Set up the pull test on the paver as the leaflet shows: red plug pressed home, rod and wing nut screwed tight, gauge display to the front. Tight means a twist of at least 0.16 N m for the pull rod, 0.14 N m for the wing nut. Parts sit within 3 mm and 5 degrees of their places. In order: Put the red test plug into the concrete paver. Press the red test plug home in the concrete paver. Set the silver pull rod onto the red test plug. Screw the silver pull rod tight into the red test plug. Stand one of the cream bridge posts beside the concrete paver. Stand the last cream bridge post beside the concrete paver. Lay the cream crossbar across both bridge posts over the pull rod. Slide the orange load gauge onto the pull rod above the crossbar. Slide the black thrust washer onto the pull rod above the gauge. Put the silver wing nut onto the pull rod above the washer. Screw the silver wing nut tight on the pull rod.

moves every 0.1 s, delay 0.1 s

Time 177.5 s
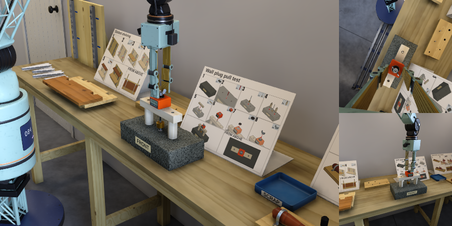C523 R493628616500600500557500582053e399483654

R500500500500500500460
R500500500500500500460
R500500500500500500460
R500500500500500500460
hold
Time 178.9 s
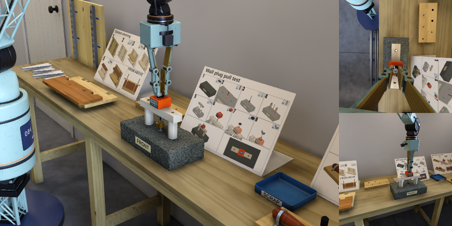C523 R493628615500600500589500545016e399483654

R500500500500541500500
R500500500500541500500
R500500500500542500500
R500500500500542500500
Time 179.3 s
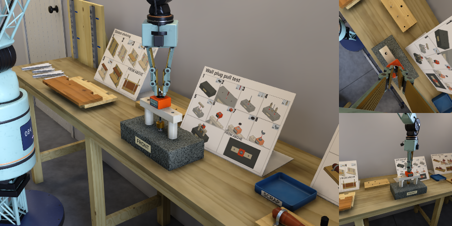C523 R493628615500600500599500484016e399483654

R500500500500541500500
R500500500500541500500
R500500500500541500500
R500500500500541500500
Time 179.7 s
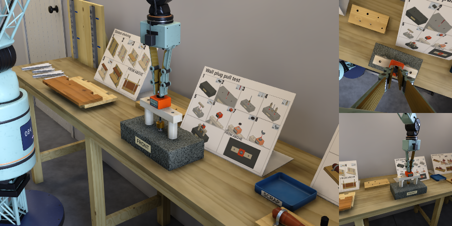C523 R493628615500600500564500424016e399483654

R500500500500541500500
R500500500500541500500
R500500500500541500500
R500500500500541500500
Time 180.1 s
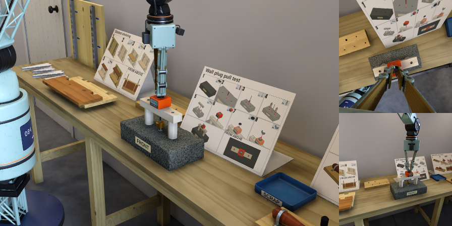C523 R493628615500600500515500401016e399483654

R500500500500541500500
R500500500500541500500
R500500500500532500500
R500500500500516500500
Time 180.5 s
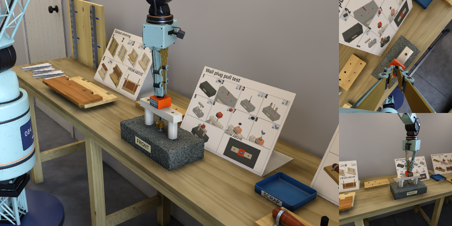C523 R493628615500600500455500411016e399483653

hold
hold
R500500500500500500537
hold
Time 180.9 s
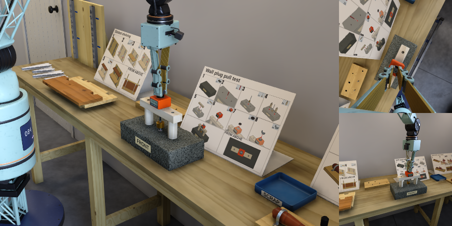C523 R493628615500600500442500418016e399483653

hold
hold
hold
hold
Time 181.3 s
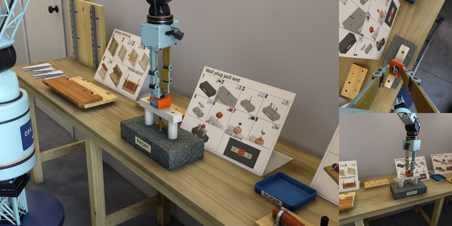C523 R493628615500600500442500418051e399483653

R500500500500497500500
R500500500500483500500
R500500500500468500500
R500500500500461500500
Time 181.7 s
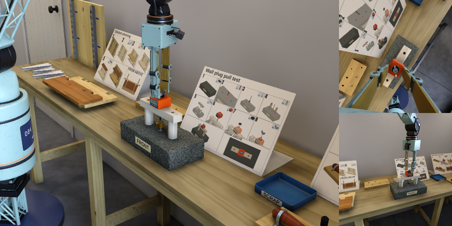C523 R493628615500600500458500409053e399483653

R500500500500460500500
R500500500500460500500
R500500500500460500500
R500499500500460500500
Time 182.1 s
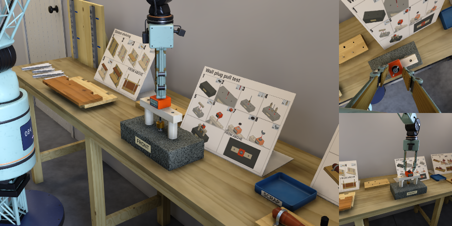C523 R493628615500600500517500401053e399483653

R500499500500460500500
R500500500500460499500
R500500500500460499500
R500500500500460500500
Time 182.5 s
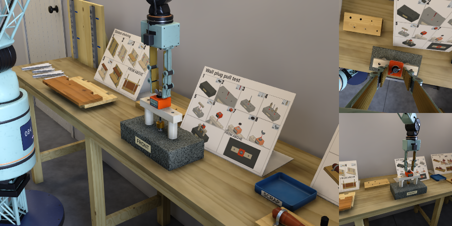C523 R493628615500600500570500429053e399483653

R500500500499460500500
R500500500499460500500
R500499500500460500500
R500500500500460500500
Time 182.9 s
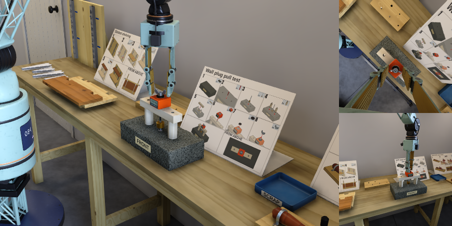C523 R493628616500600500598500482053e399483654

R500501500500461500500
R500500500500460500500
R500500500500463500500
R500500500500477500500
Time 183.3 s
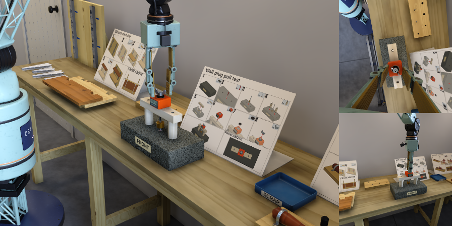C523 R494628615500600500591500542053e399483654

hold
R500500500
R499500500500500500460
R500500500500500500460
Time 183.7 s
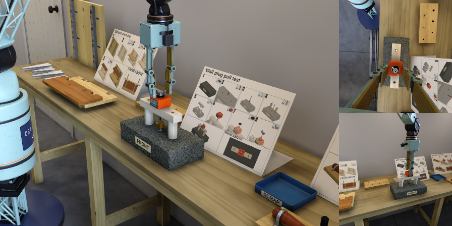C523 R493628615500600500585500553053e399483654

R500500500500500500460
R500500500500500500460
R500500500500501500466
hold
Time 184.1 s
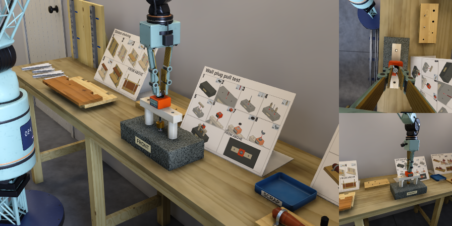C523 R493628615500600500585500553016e399483654

R500500500500500500500
hold
R500500500500502500500
R500500500500516500500
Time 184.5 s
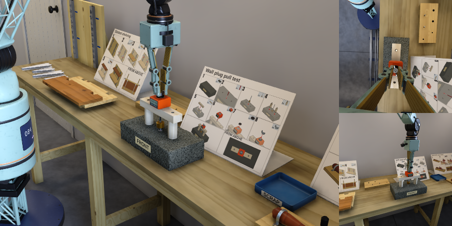C523 R493628615500600500585500552016e399483654

R500500500500531500500
R500500500500538500500
R500500500500540500500
R500500500500539500500
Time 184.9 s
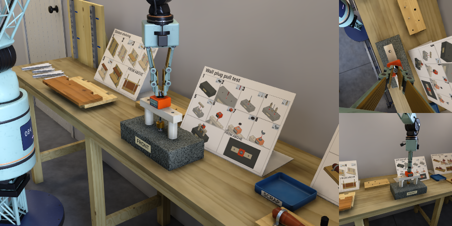C523 R493628615500600500600500510016e399483654

R500500500500539500500
R500500500500539500500
R500500500500539500500
R500500500500539500500
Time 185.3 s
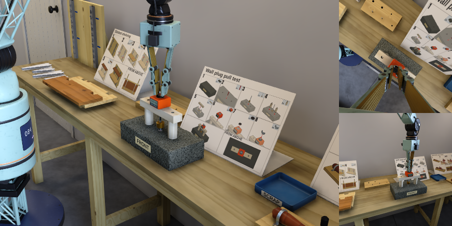C523 R493628615500600500584500446016e399483654

R500500500500539500500
R500500500500539500500
R500500500500539500500
R500500500500538500500
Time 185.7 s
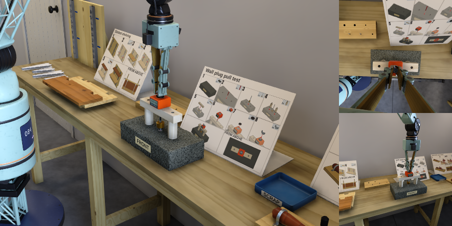C523 R493628615500600500546500411016e399483654

R500500500500539500500
R500500500500539500500
R500500500500539500500
R500500500500539500500
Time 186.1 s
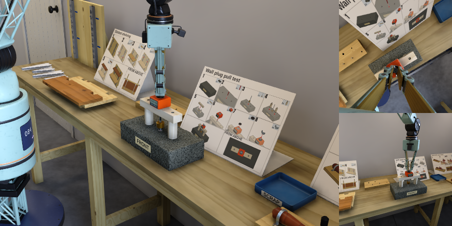C523 R493628615500600500489500401016e399483653

R500500500500539500500
R500500500500539500500
R500500500500539500500
R500500500500539500500
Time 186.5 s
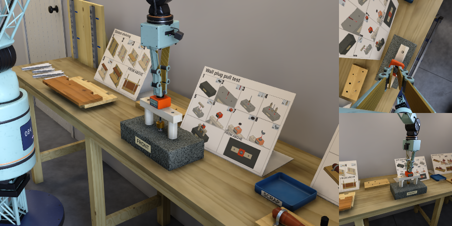C523 R493628615500600500435500424016e399483653

R500500500500536500500
R500500500500523500500
hold
hold
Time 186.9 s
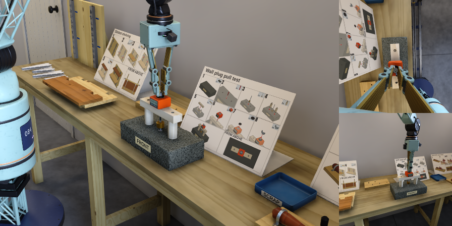C523 R493628616500600501410500456016e399483653

hold
R500500500499503500534
hold
hold
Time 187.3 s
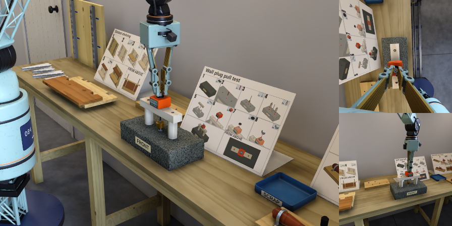C523 R493628616500600500410500456019e399483654

hold
hold
R500500500500500500500
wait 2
R500489500
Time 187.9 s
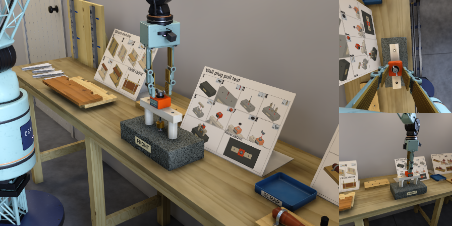C523 R493628615500600500409500458050e399483654

R500476500500500500540
R500464500500500500540
R501459500500500500540
R500454500500500501540
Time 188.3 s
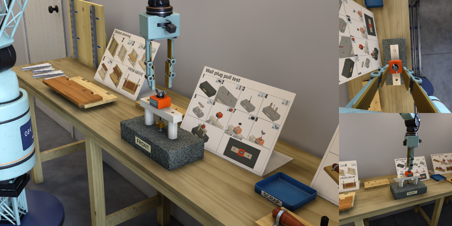C523 R493617615501600500409501458057e394480656

R500451500501500501537
R500460500
R500471500
R500486500
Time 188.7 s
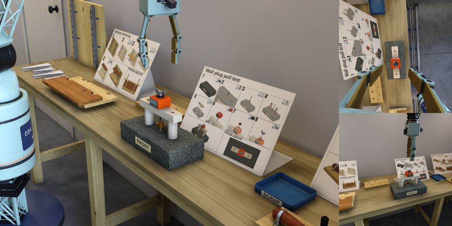C523 R493600615501600500409501458100e389477658

hold
hold
R500501500500500500500
R500500500
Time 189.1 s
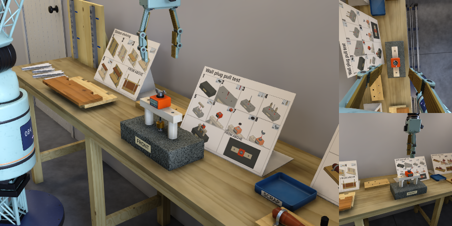C523 R493596615500600500409500458100e389477658

hold
hold
hold
hold
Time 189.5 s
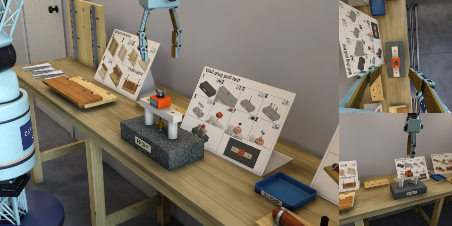C523 R493596615500600500409500458100e389476658

hold
hold
hold
hold
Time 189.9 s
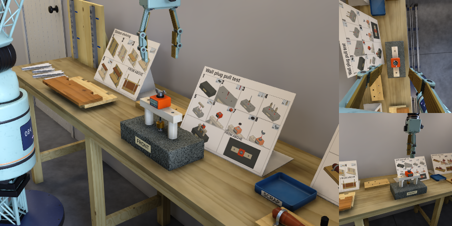C523 R493596615500600500409500458100e389476658

hold
hold
hold
hold
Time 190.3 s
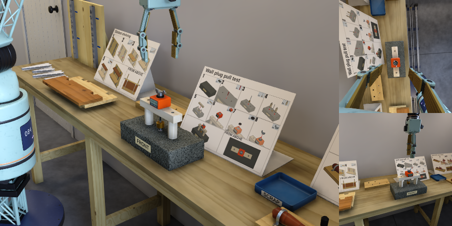C523 R493596615500600500409500458100e389476658

done
